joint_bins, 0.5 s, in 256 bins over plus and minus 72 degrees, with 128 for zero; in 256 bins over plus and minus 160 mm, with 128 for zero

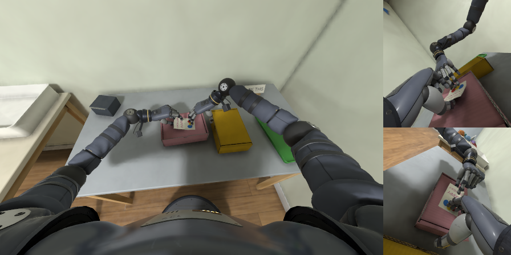R joints 59 26 -64 76 90 -73 -51, 536 -53 851, -8 -3 -100, -4 100 -3, 88, tips 15 -5 124, 21 99 125, 4 98 125, -13 99 122, -27 96 107. L joints 29 34 -38 83 120 -52 -83, 532 70 864, 15 -66 -74, -15 73 -67, 19, tips 15 -22 124, 15 -68 125, 7 -42 72, -10 -41 65, -21 -39 58. Torso joints 691. Base. Head 0 55. Camera 121 -1 1392, 57 0 -82, 0 -100 0

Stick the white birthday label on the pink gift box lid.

128 128 128 128 128 128 128 236 128 128 128 128 128 128 128 128 128 128 128 128 128 128 128 125 139 132 131 134 121 126 58 128 126 128 128 128 128 128 128 129 128 128 129 128 128 129 129 128 128 128 128 128
